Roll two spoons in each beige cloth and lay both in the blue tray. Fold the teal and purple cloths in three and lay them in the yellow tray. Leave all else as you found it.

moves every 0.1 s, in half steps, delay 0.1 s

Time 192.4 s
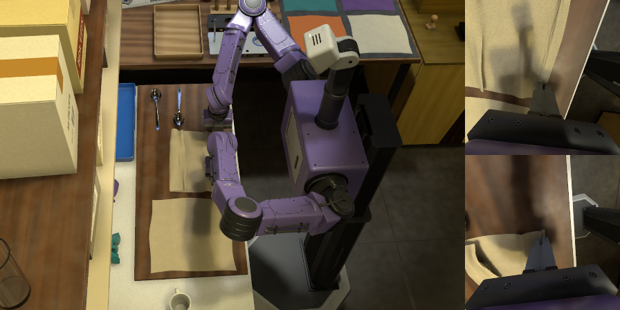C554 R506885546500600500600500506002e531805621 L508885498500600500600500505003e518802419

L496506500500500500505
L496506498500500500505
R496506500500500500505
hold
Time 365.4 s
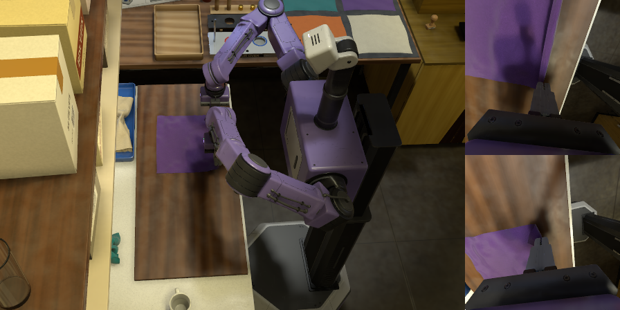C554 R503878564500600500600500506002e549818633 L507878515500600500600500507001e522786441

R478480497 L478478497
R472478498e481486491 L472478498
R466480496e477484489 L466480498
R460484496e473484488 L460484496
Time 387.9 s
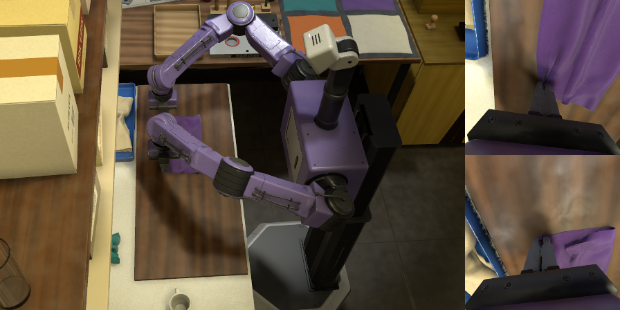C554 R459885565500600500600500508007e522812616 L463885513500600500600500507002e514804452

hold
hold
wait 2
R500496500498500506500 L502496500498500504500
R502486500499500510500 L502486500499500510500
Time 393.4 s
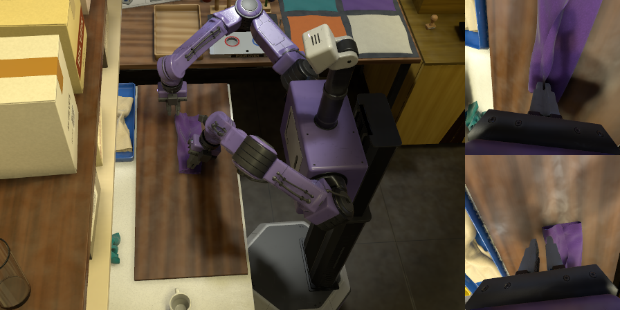C554 R466874564500600500600500507018e527808619 L484882514458591497590542506002e526781452

R457524491
R468534494500500500496
R480536497
R494536498500500500497
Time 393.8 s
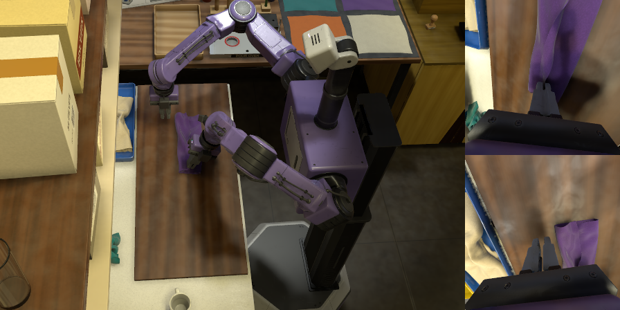C554 R460879562500600500600500507010e523809616 L484882514458591497590542506002e526781452

R506532500
R518522501500500502497
R526512502
R534504502
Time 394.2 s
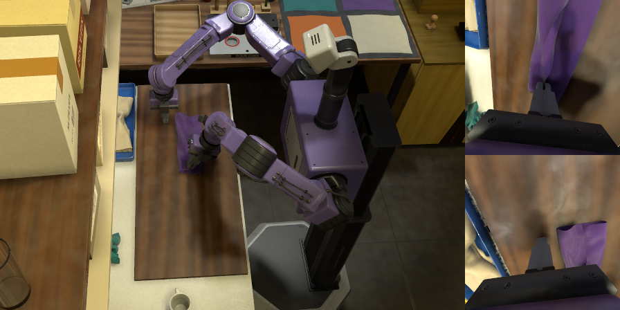C554 R462883563500600500600500508000e523810617 L484882514458591497590542506002e526781452

R538500504
R544500503
R546500503
R548500503e530512526
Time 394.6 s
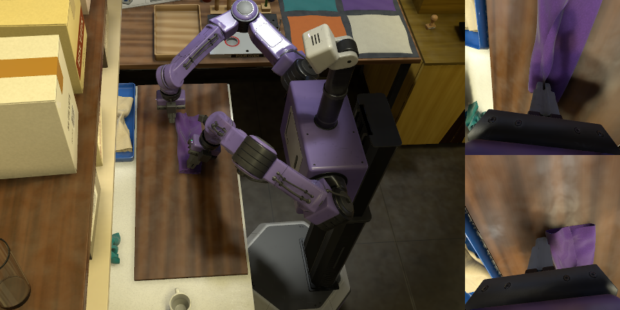C554 R468883563499600500600501507000e527811620 L484882514458591497590542506002e526781452

R550500503
R550498505
R550500505500500498500
R548500505
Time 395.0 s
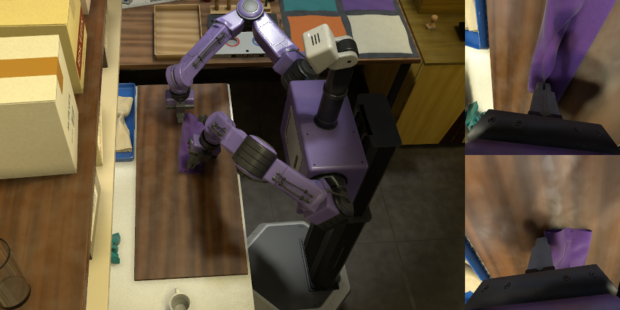C554 R476883564499600500600501507000e532813624 L484882514458591497590542506002e526781452

R546500503
R542500503
R536500504
R526500502
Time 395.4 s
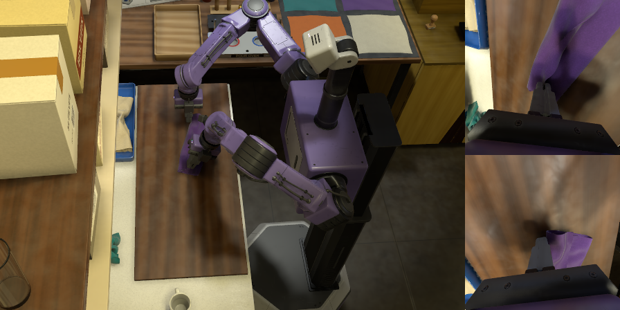C554 R482883564500600500600500508000e536814627 L484882514458591497590542506002e526781452

hold
hold
hold
R500500500
hold
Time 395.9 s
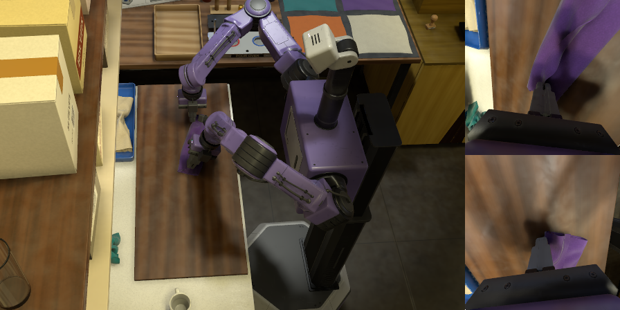C554 R484883565500600500600500507000e538814628 L484882514458591497590542506002e526781452

L500500500500500500510
L502498500500500500506
L506498500500500500511
L508496500
L510496499500500500506
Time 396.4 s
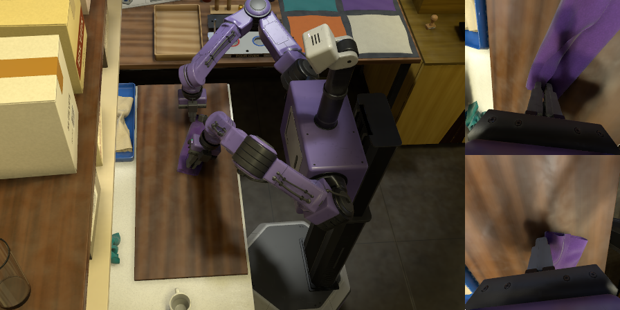C554 R484883565500600500600500507000e538814628 L484881514458591497590542506013e526781452

L510494499
L510496499
L520496499500500496500
L530498498502500492500
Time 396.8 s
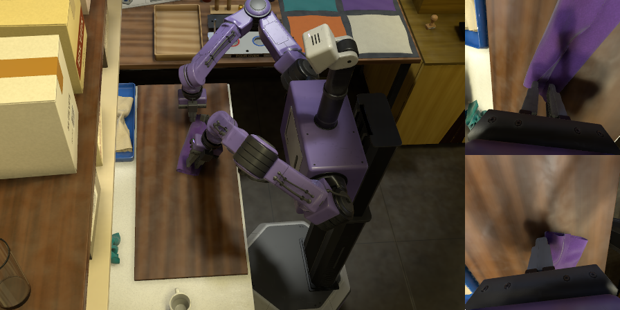C554 R484883565500600500600500508000e538814628 L486881514458591497590542506019e527780451

L540496498501500490500
R500498500 L542494493501500488503
R494492498 L539480486501500488500
R486486499 L535466480501500488500
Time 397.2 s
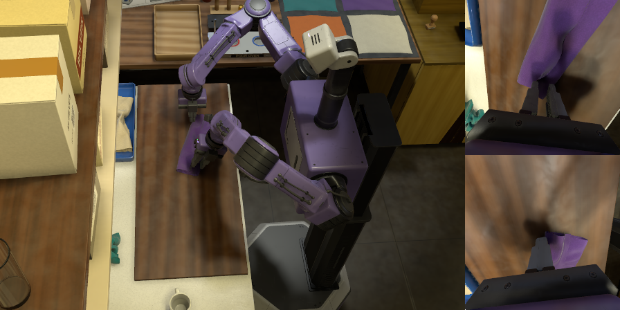C554 R484883565500600500600500508000e538814628 L491880514463593498592538507022e527779448

R478478499 L524456470501500488500
R476472499 L516454463501500488500
R474468502 L503456458499500488500
R472464508 L495460452499500486500
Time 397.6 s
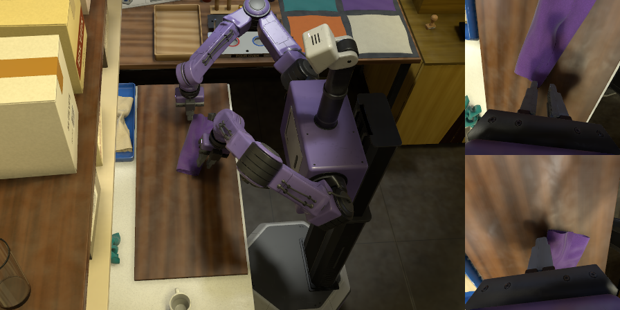C554 R481880565500600500600500508000e536812627 L495874509468595498595532507022e529777440

R471462514 L487464449499500486500
R471460522 L479468445501500486500
R474462526 L473474446501500488500
R478464527 L469480448501500488500
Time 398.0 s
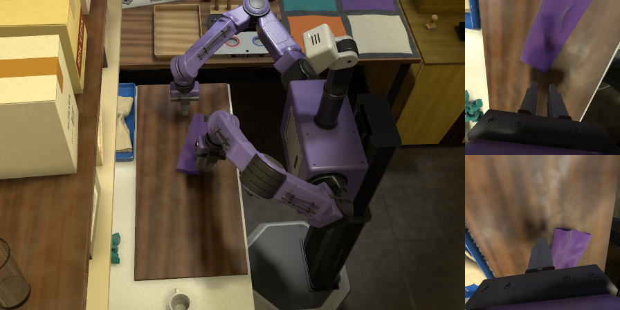C554 R477874567500600500600500508000e536810626 L493868502475597499597525507022e530777430

R482468529 L467486452499500488500
R488472527 L467492458499500488500
R491482521 L474496470
hold
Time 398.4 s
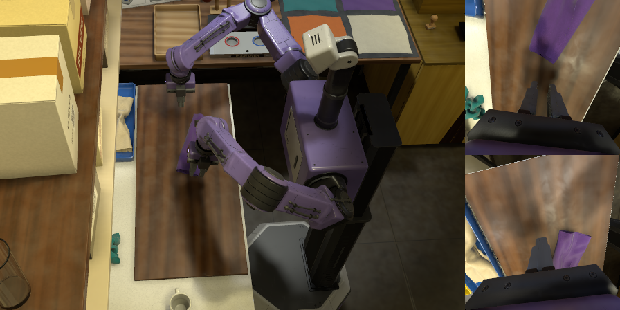C554 R474869571500600500600500507000e537810627 L488866494481598499598519507022e530778425

hold
hold
hold
R499496482504490506500 L499496484506492502503
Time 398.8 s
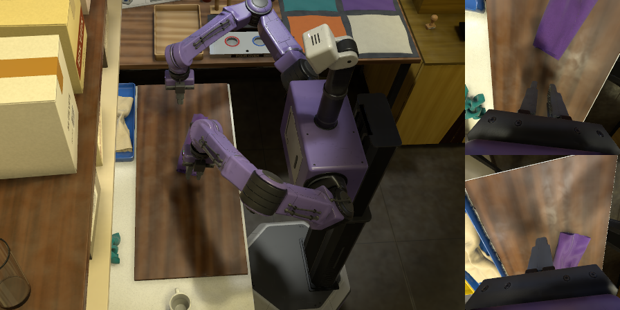C554 R474868572500600500600500507000e537810627 L487866493483598499598517507022e530779424

R496494466509478511510e483494489 L498492468512486505500e521496455
R493490446513468515507e473488480 L495490448518480507500e532498432
R492488434515464517500 L494488436521478509500
R490488429515462519500 L492488430520476507500
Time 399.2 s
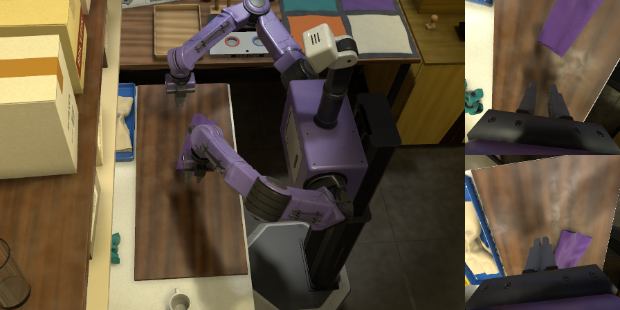C554 R473867566493600505598505521004e534808624 L486865487480598504597519516025e534778416

R487488425513462519505 L489488425520476507500
R485488419513462519500 L485488421520476507500
R485488413513462519500 L481488417521476509503
R482488407515462519500 L478488411521476509500
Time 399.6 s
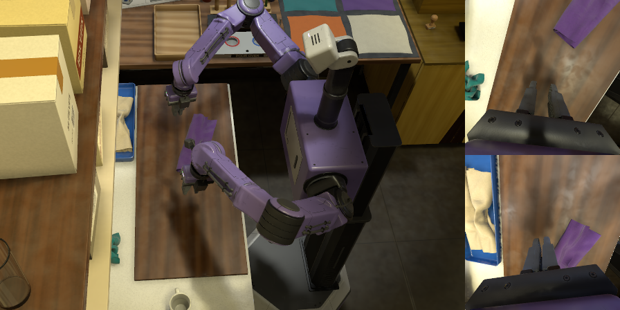C554 R470865554482598510591513541008e527804618 L484863475475596512593521531027e541781402

R482488401515462519503e446476435 L474490407521476509500
R478490397515464519500 L470492406520476507500
R475492393513462519500 L466494406520476507500
R473494391513462519500 L462494408520476507500
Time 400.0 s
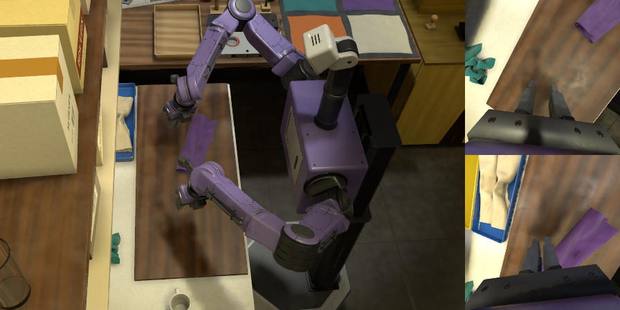C554 R467864539470594514579517559011e518800607 L480861461469593520587520545028e550788389

R473496387513462519503e449488413 L460496408521476509500
R473498385513462519500e450494407 L456500409519476509500
R471500382513462519500e452500405 L452502411519476509503
R468502380513462519500e456504401 L449502413518476507500
